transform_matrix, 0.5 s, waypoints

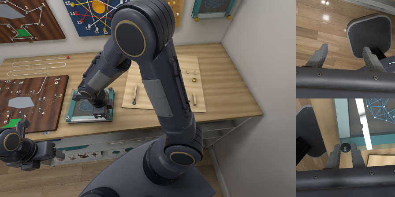R 384 -57 68, 0 0 -100, 84 -55 1, 21. L 311 200 121, 0 0 -100, -35 -94 0, 72. Base. Head -36 58. Camera 28 -40 690, 43 -31 -85, -59 -81 0
right matrix: 0.549 0.836 0.005 0.384 0.836 -0.549 -0.003 -0.057 0.000 0.006 -1.000 0.068; gripper: 0.021
left matrix: 0.937 -0.349 0.000 0.311 -0.349 -0.937 0.001 0.200 0.000 -0.001 -1.000 0.121; gripper: 0.072
base: 0.000 0.000 0.000
head: -0.627 1.015

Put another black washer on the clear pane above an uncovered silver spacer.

right matrix: 0.549 0.836 0.004 0.384 0.836 -0.549 -0.003 -0.056 -0.001 0.005 -1.000 0.069; gripper: 0.032
left matrix: 0.937 -0.349 0.000 0.311 -0.349 -0.937 0.002 0.200 -0.001 -0.002 -1.000 0.121
head: -0.625 1.015
